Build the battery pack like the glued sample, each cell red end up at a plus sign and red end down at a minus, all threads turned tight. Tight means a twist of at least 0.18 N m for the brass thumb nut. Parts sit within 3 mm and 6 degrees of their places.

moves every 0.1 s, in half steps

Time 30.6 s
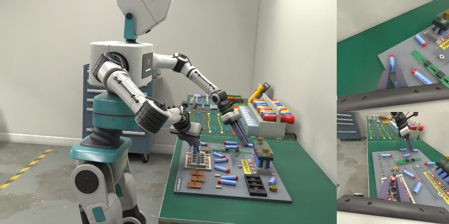C511 R536622690534562571590501456021e493569570 L602634749553580471453499412017e514544807

R515454485498500500508 L492476495502488524500
R539456459 L483462481500486530500
R558468439496500502500 L473454466500486532500
R569480429494500502500 L462452447501486534500
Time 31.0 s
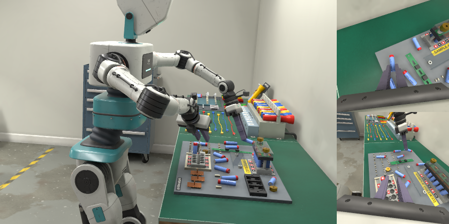C511 R545612680534564569590500456029e493557566 L597626743535591477465489407017e518540804

R572492424494498502500 L455458433501484534500
R572498424492498505500 L452466425501484534500
R570500424492500505500 L448472424501486534500e542474449
R569502427492500503500e500494500 L448476424501486534500
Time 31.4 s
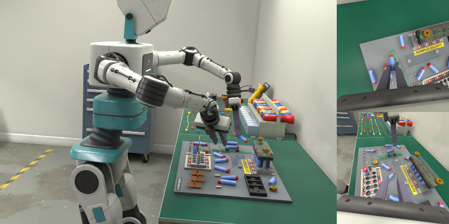C511 R561612663532568566590500456029e492548563 L586618727513597480480483404017e527534795

R569504427492500503500e504500504 L448480424501484534500
R569508427492498505500e511502507 L448484422501484534500
R571512426492498503500 L448488422501486534500
R573510426492500503500 L448486420498486532500
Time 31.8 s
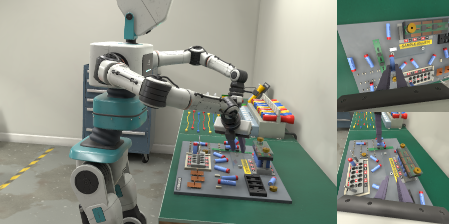C511 R575613648529572563591500457029e494549565 L576615712492598481495481402017e535532781

R568514425492500503500 L448488420498484532500
R570516424492500503500 L448490420501484534500
R571522426492500503500 L448490418501484534500
R571528426490502503500e546508547 L448492418500484532500e519514434
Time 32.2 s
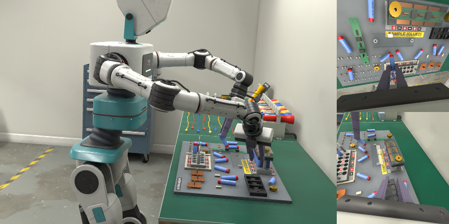C511 R593618630526576559591501458029e502552572 L562612691467592479514482403017e541535767

R563538433492502503500e546510555 L448492422498486532500e516516441
R552550446494502500500 L452494427498486530500e512522443
R539554459 L456498429500486528500e508524445
R520534476 L454500425500486530500
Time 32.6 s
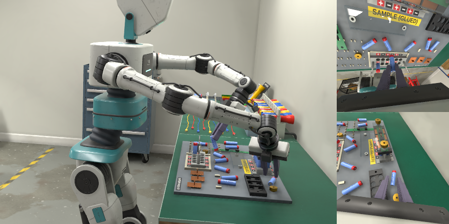C511 R603628619526578557591501458029e512557585 L552611674449582474528488405017e543539753

L452502423500486532500
L457506431500484532500
R502500498498500500500 L466510446500484532500
L477512468498486528500
